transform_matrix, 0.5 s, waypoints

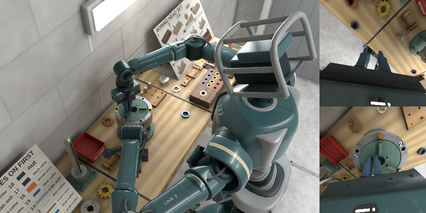R 526 24 160, 0 0 -100, -34 -94 0, 6. L 313 270 199, 0 0 -100, 52 -85 0, 30. Base. Camera -70 725 1219, 35 -55 -76, -85 -52 0
right matrix: 0.940 -0.341 0.001 0.526 -0.341 -0.940 -0.001 0.024 0.002 0.001 -1.000 0.160; gripper: 0.006
left matrix: 0.852 0.524 0.003 0.313 0.524 -0.852 0.000 0.270 0.003 0.002 -1.000 0.199; gripper: 0.030
base: 0.000 0.000 0.000

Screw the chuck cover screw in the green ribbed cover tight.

right matrix: 0.067 -0.998 0.002 0.526 -0.998 -0.067 0.001 0.023 -0.001 -0.002 -1.000 0.160; gripper: 0.000
left matrix: 0.852 0.524 0.003 0.313 0.524 -0.852 0.000 0.270 0.002 0.002 -1.000 0.199
